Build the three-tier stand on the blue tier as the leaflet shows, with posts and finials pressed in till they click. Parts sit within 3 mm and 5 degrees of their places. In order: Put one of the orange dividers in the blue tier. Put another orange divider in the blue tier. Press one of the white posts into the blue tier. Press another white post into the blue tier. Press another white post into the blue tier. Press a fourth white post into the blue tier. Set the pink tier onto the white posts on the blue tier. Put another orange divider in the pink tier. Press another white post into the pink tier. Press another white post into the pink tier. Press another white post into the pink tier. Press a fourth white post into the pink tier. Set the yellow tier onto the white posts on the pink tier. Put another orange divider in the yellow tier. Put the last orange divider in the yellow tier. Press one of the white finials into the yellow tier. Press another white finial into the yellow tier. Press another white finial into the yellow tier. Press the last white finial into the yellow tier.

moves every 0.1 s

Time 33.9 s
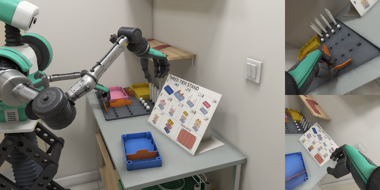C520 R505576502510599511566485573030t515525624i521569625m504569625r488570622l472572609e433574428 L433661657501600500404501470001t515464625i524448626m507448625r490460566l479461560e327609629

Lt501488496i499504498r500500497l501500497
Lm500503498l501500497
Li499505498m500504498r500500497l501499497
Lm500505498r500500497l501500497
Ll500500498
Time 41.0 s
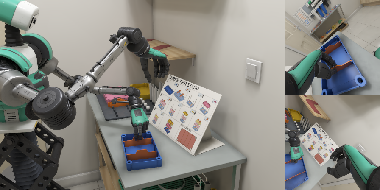C520 R505576502510599511566485573030t515525624i521569625m504569625r488570622l472572609e433574428 L486662543503600496476504597000t515461624i524448625m506446625r490457556l478458551e407615605

L500500501t501496499i499502499m500502499
L500498501t500501500i500501500m500501500
Li500499500m500499500
Lt500501500i500498500m500498500
Lt500502500i500497500m500497500
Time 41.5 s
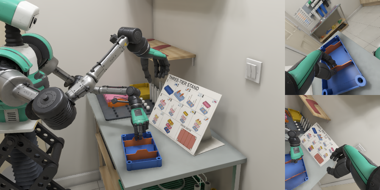C520 R505576502510599511566485573030t515525624i521569625m504569625r488570622l472572609e433574428 L486661543503600496476504597002t515463624i524446625m507445625r490457556l478458551e407615605

Lt500503500i500497500m500497500
Lt500506500i500492500m500494500r500502504l501502502
L500497500l500501502
L500494500t500501500i500498500m500499500r500502507l500501504
L500487500t500504500i500495500m500496500l500501503
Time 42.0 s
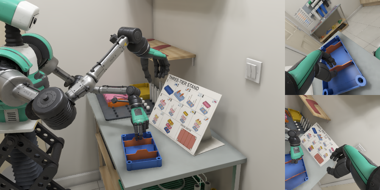C520 R505576502510599511566485573030t515525624i521569625m504569625r488570622l472572609e433574428 L486661543503600496476504597014t515468624i524439625m507439625r490459559l478459553e407615606

L499479501t500509500i500491500m500491500r500500503l501502504
L497470505500499500500r500500502l501502503
L493464512501498499500r500500502l501501504
L488460520502496497500t500502500r500500502l501500502
L484460527503494496500r500500502l500500502
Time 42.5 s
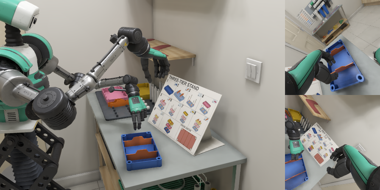C520 R505576502510599511566485573030t515525624i521569625m504569625r488570622l472572609e433574428 L483645547505600498473504596032t515477624i524430625m507430625r490460565l479461559e406612613

L486465533504493495500
L491473537505492495500
L500484543505492495500
L508493548505491495500
L512498550505490494500
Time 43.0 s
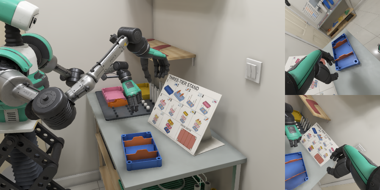C520 R505576502510599511566485573030t515525624i521569625m504569625r488570622l472572609e433574428 L481633568515599507460500592032t515477624i524430625m507430625r490460566l478461560e397609627

L513500551505490493500
L513500551506490493500
L513501551506490493500
L514500551506490493500
L514501552506490493500
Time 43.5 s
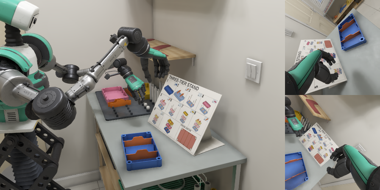C520 R505576502510599511566485573030t515525624i521569625m504569625r488570622l472572609e433574428 L488633594524595520444497583032t515477624i524430625m507430625r490460566l478461560e389605635

L514501551506490493500
L514501551506490493500
L514501551505490493500
L515501550505490493500
L520501546505491493500
